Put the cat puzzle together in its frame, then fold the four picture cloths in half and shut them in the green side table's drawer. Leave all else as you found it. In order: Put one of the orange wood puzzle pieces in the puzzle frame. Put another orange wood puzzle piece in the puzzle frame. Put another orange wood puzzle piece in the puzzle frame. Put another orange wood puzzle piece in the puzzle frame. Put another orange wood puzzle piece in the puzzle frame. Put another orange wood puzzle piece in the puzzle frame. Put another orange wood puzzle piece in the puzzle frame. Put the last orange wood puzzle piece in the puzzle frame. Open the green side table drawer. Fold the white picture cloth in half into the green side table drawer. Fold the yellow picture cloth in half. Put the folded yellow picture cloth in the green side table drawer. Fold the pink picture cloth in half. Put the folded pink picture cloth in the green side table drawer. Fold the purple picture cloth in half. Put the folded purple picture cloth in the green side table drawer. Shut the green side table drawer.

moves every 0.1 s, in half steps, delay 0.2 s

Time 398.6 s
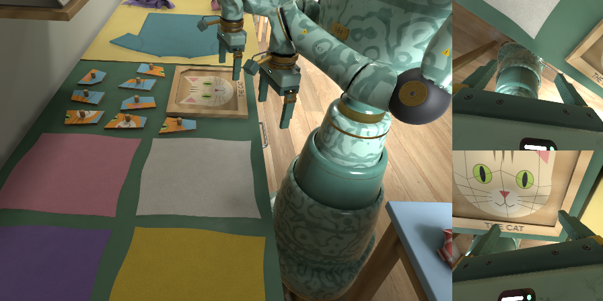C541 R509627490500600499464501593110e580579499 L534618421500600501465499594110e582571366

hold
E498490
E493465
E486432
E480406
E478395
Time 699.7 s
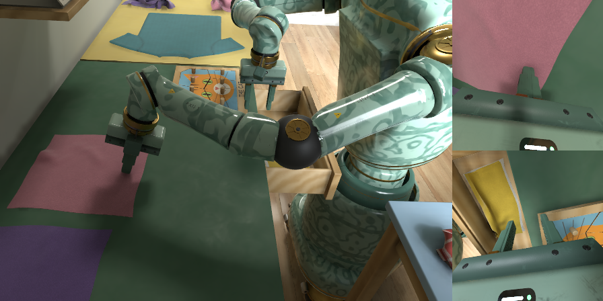C541 R529629441500600500400500497048e519585513 L453637386468595499595532503000e535591356

L523506499
L515506499
hold
hold
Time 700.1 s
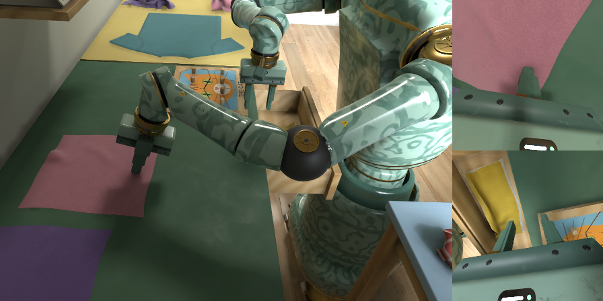C541 R529629441500600500400500497048e519585512 L456637386468595499595532503000e537592352

hold
L510506500
L518504500
L527504500
L531506499
L534506501
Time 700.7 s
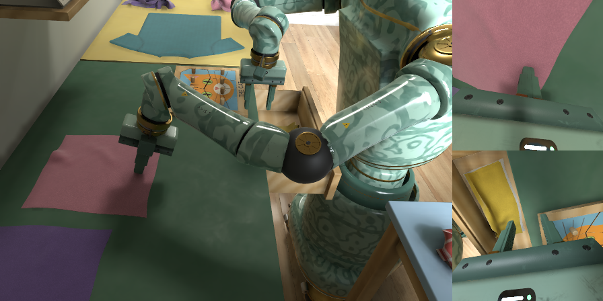C541 R529629441500600500400500497048e519585512 L459637386468595499595532503000e538592350

L537504500
L537504500
L537506500
L536506502
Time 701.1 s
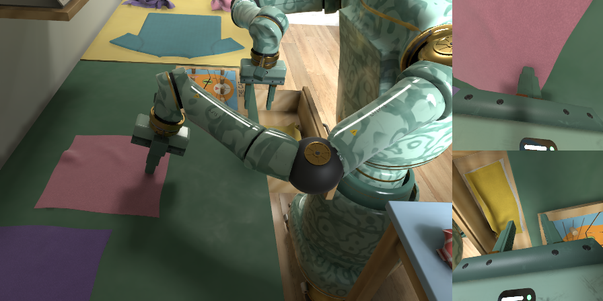C541 R529629441500600500400500497048e519585512 L466637386468595499595532503000e542593345

L536506502
L535506499
L537504500
L537504500
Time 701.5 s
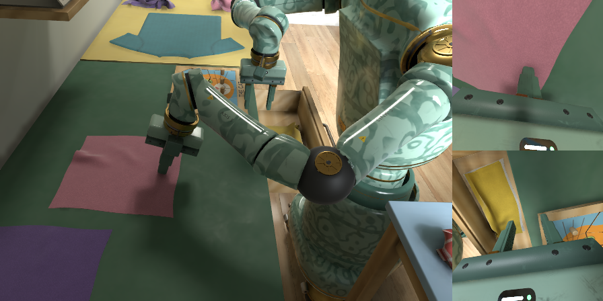C541 R529629441500600500400500497048e519585512 L473637387468595499595532503000e545594340

L537506500
L535506499
L536504502
L536506502
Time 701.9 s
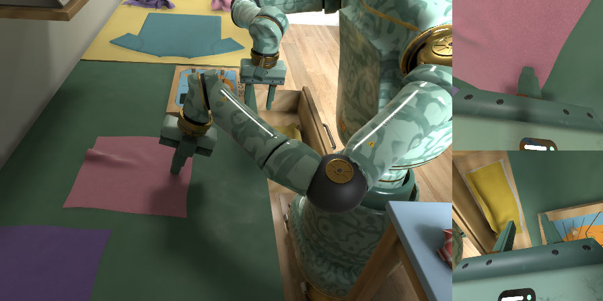C541 R529629441500600500400500497048e519585512 L479637387468595499595532503000e548594336

L536506502
L537504500
L537506500
L537506500
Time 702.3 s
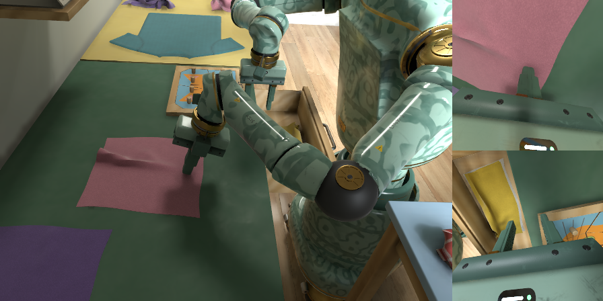C541 R529629441500600500400500497048e519585512 L486637387468595498595532503000e551594333

L539506500
L536504502
L536504502
L537506500
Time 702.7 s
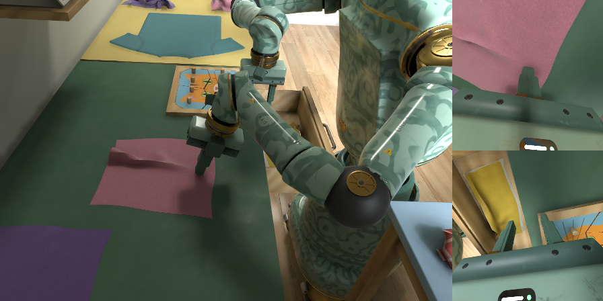C541 R529629441500600500400500497048e519585512 L493637387468595498595532503000e554593330

L537506500500500498500
L537504500
L537504500
L536506502
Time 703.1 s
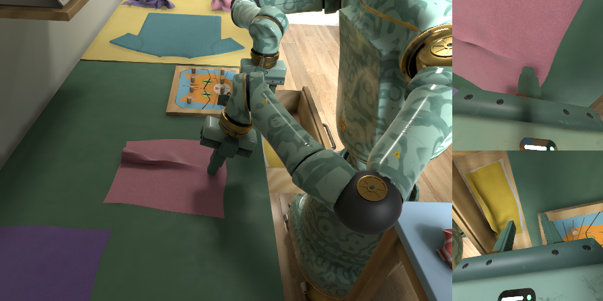C541 R529629441500600500400500497048e519585512 L501637387468595499595532503000e557593327

L536506502
L539504500
L539506500
L536504502
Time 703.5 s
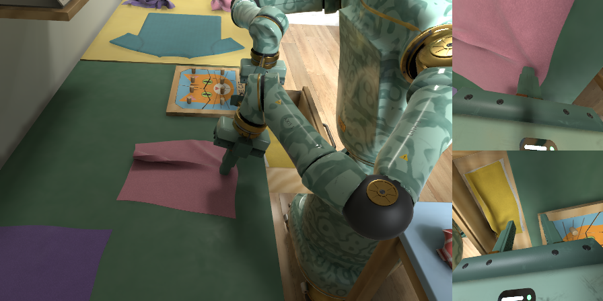C541 R529629441500600500400500497048e519585512 L507637388468595499595532504000e560593325

L536504502
L531504501
L523504499
L515504499
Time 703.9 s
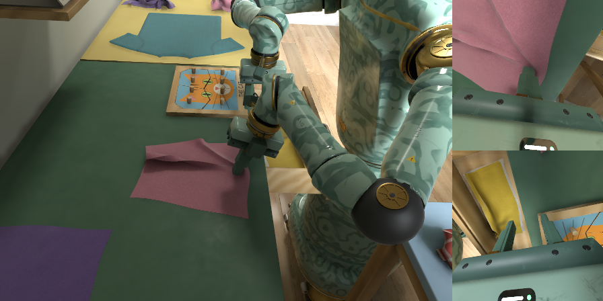C541 R529629441500600500400500497048e519585512 L515637388468595499595532503000e562592323

hold
hold
R492500488500500500503 L504492499
R481500475500500500495 L501480496500500498514
